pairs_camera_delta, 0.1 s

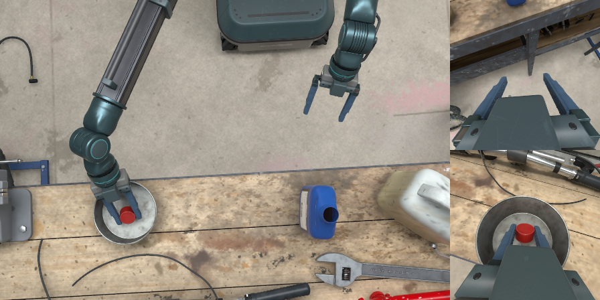R -238 164 1102, 20 74 65, -96 28 -2, 39. L 254 -95 1148, -12 62 78, -98 -21 2, 80. Camera 1135, 0 -8 -100

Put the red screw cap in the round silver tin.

R: position x=-1 y=+0 z=+0 grip=+21 | L: position x=+0 y=+0 z=+0
